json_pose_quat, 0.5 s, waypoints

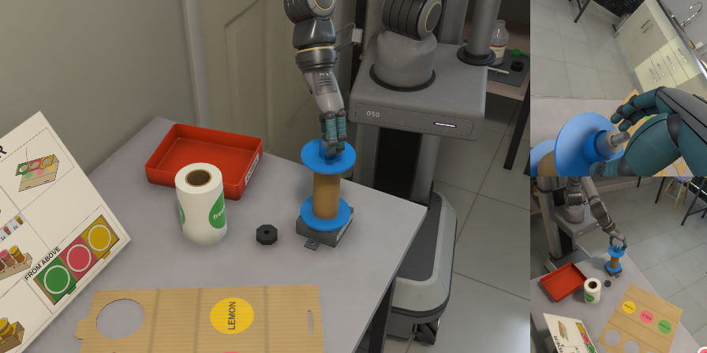R 531 -73 208, 0 0 -100, 90 45 0, 47, tips 12 10 104, 20 69 105, 5 69 106. Base. Camera 1316 75 831, -71 -23 -66, -29 96 -3
{"arm": {"position": [0.531, -0.073, 0.208], "rotation": [0.000, 0.527, 0.850, 0.002], "gripper": 0.047, "thumb": [0.012, 0.010, 0.104], "index": [0.020, 0.069, 0.105], "middle": [0.005, 0.069, 0.106]}, "base": [0.000, 0.000, 0.000]}

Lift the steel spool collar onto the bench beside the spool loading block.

{"arm": {"position": [0.532, -0.073, 0.207], "gripper": 0.012, "thumb": [0.012, 0.028, 0.104], "index": [0.020, 0.052, 0.106], "middle": [0.005, 0.052, 0.105]}}
